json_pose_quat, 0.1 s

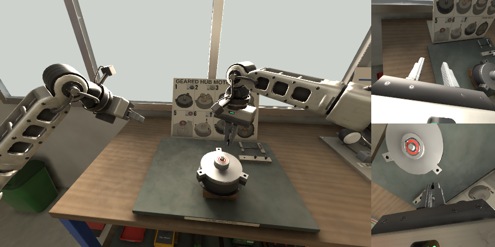R 542 -99 148, 0 0 -100, 54 84 0, 8. L 536 218 215, 65 -28 -71, -39 -92 0, 44. Base. Camera 130 9 441, 86 8 -51, 10 -100 0
{"right": {"position": [0.542, -0.099, 0.148], "rotation": [0.002, 0.279, 0.960, -0.001], "gripper": 0.008}, "left": {"position": [0.536, 0.218, 0.215], "rotation": [0.076, 0.905, -0.184, 0.376], "gripper": 0.044}, "base": [0.000, 0.000, 0.000]}

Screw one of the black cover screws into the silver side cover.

{"right": {"position": [0.532, -0.080, 0.153], "rotation": [0.001, 0.217, 0.976, 0.001], "gripper": 0.000}}
